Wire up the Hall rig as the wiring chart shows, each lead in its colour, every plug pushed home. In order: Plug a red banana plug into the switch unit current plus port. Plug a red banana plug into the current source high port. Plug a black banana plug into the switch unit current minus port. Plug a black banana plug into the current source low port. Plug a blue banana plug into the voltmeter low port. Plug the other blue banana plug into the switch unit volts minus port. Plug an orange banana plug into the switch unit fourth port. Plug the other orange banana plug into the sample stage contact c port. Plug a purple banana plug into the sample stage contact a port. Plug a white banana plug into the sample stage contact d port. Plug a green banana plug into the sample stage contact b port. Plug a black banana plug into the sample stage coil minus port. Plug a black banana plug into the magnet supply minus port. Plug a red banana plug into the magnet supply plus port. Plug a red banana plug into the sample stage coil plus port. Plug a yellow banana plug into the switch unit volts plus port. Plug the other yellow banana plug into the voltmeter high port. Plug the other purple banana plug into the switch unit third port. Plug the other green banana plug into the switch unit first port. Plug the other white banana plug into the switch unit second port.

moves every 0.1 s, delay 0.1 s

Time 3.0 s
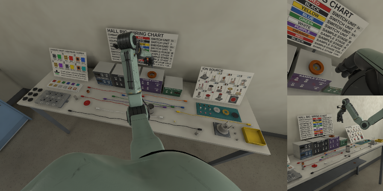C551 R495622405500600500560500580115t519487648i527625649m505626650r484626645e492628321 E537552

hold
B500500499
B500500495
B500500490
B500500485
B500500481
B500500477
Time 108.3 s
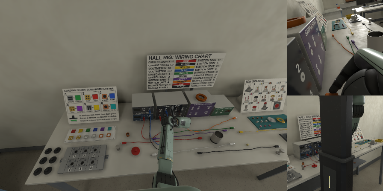C542 R579696398517571569597501475001t521540648i522567650m508554575r487552567e521658279 E586542

hold
hold
hold
R501500500500498500500
R501500500500495500500
R502500501500494500500
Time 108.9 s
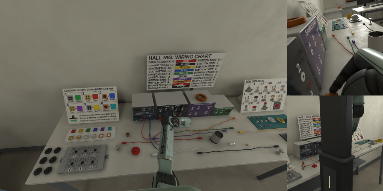C542 R579696398516571569597501477002t521540649i522567650m508554575r487552567e522658278 E586542

R502500501500494500500
R501500501500494500500
R501501500499495500500
R501501500499497500500
hold
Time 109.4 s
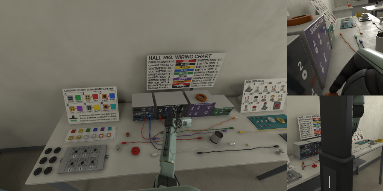C542 R579697398509571570599501486002t521540649i522567650m508554575r487552567e523659276 E586542

hold
R499500502
R499500503
R499500504
R499500505
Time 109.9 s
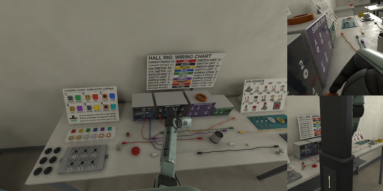C542 R579697399508572569599501487002t521540649i522567650m508554575r487552567e523659277 E586542

R499499505
R500499505
R500500503
hold
Ri501491497
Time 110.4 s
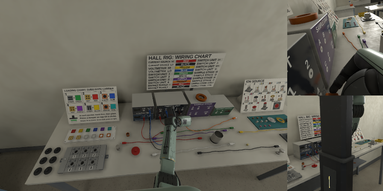C542 R579697401508571569599501487002t521540649i522567650m508554575r487552567e523658279 E586542

Ri501492497
R500500501500499500500t501510498i502490497m500500501r500500501
R500499503499498500500t501517495i503483494m500500502r500499502
R500499505498497500500t503526490i505475489
R500500507498498500500t503530488i505470486
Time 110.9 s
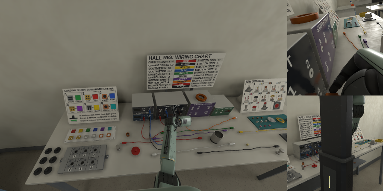C542 R579697402507572569599501489001t521540649i522567650m508554576r487551568e523657279 E586542

R499501507t504533486i507467483m500500499r500501499
R498500507t505535484i508463480
R497501507
R497501508
R497501509
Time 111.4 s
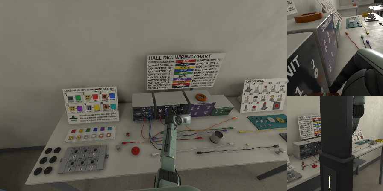C542 R579697404506573568600501490000t520542648i522567650m508554576r487552568e524656282 E586542

R497501508
R497501507
hold
hold
R498501503t503518494i504480492
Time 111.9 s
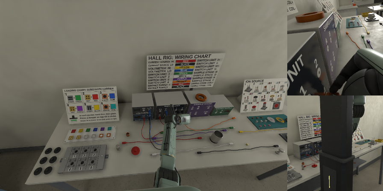C542 R578697405506573568599501490000t520543648i522568650m508554576r487552568e524655283 E586542

R499500500t501500500i500499500
R499500500500500500500t500499500i499500500
R499499500
R500490496t500499500i500499499
R501480490i500499499
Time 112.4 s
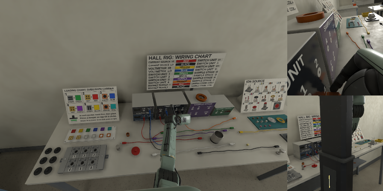C542 R578696404506573568600501490002t520541648i521571651m508554576r487552568e524656282 E586542

R501469484500498500500t500495500i500503499m500500501r500500501
R501462479499495500500t500494501i499508500m500501504r500498505
R500460476499490500500m500500506r500497508
R498461474499487500500m500496507r500497508
R497467475498484500500i500501500m500499507r500499506
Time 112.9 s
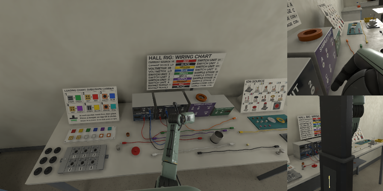C542 R578679395501574568600500498010t520536649i521576650m508554580r487550573e524660273 E586542

R496473477498483500500m500500506r500500504
R496478479498483500500
R496482480498483500500m499500503
R496485481498482500500
R496487481498482500500m500500501
